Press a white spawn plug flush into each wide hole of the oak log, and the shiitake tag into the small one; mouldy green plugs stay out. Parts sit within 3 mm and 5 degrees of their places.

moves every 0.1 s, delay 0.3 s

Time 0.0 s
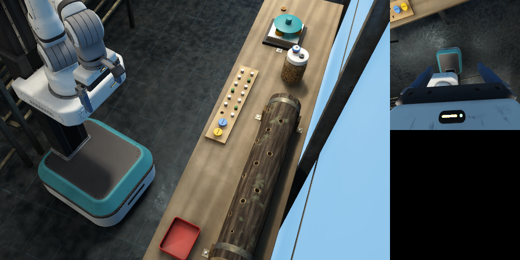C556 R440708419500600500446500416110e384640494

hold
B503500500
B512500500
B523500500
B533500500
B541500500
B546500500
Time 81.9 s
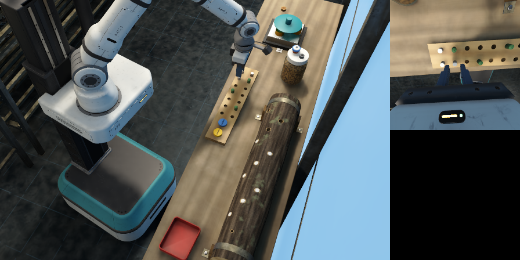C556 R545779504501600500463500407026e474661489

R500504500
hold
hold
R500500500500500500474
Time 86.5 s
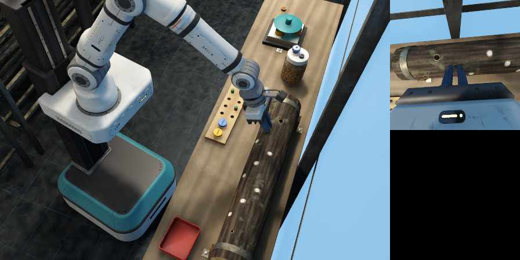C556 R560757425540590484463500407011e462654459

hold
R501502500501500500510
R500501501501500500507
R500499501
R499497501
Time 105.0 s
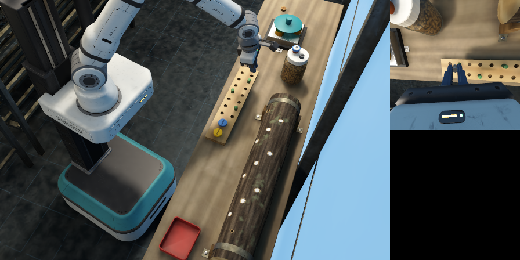C556 R556767498527596510468519407011e468656483

R495488469496502482500
R495490468493502483500
R495491467491503484500
R495491466489504485500
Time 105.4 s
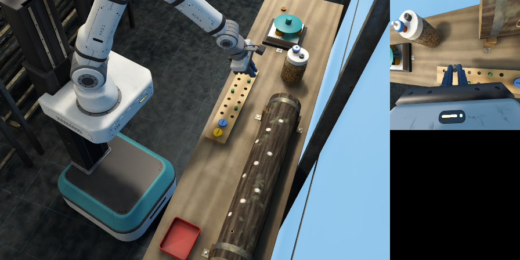C556 R555761486551586508472525407011e456649478

R494491464488505486500
R494493461486506487500
R497494460486507489500
R500496460486508491500
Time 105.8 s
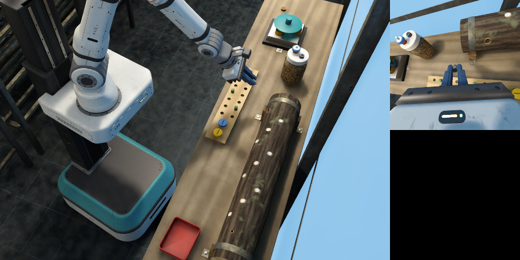C556 R552757473569572495473519405011e448646476

R505501466488507494500
R509505474491505496500
R508505486495503498500
hold
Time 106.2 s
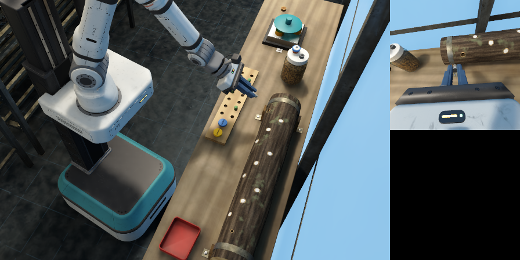C556 R551754457577559475466505406011e448646474

hold
hold
R506503498
R511506496
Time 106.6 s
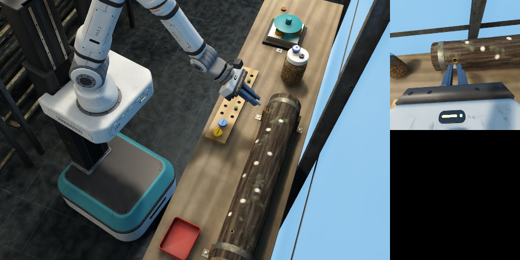C556 R553756451577555469463500407011e453648473

R515509494
R515509494
R513508495
R511507496
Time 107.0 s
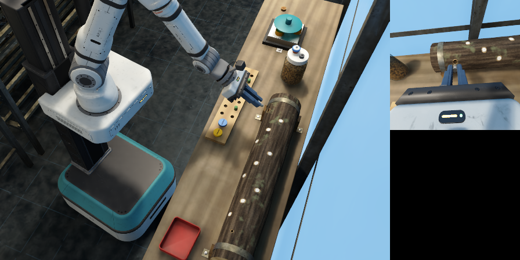C556 R556757450577555469463500407011e455649473

R509506497
R507505497
R506504497
R507504498
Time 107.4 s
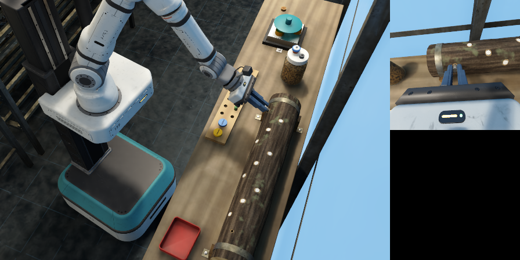C556 R562761448577555469463500407011e461652471

hold
R504502499
hold
hold
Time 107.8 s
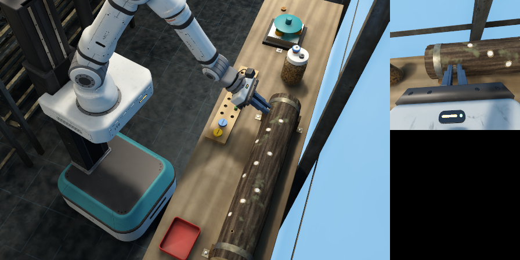C556 R563762448577555469463500407011e464653471

R502501499500500499510
R501500500500500499507
R500499500
R498497501
R494495502
R491494504
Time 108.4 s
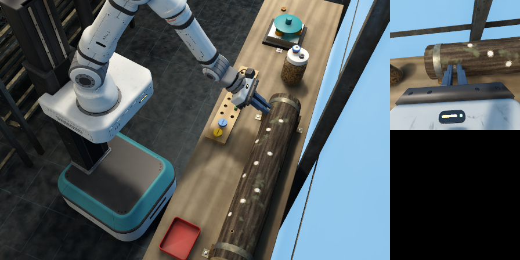C556 R563762448577555468462500407013e464654471

R493496503
hold
hold
R500500500500500500482
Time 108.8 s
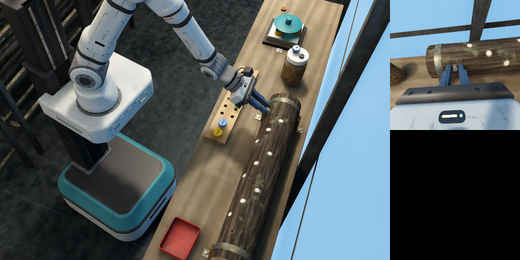C556 R561761448578555469463500407018e462652471

hold
hold
hold
hold
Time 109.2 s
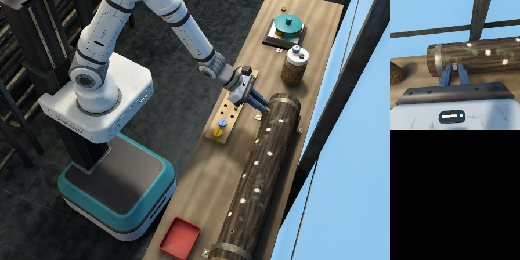C556 R561760449578555469463500407018e461652471

hold
R501500500
R504503499
R508505497
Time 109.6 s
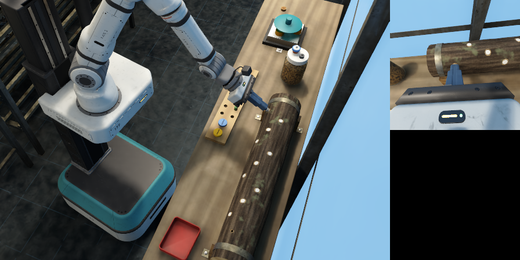C556 R561760449578555469463500407000e461652471

R510507496
R511507495
R512508495
R512507495
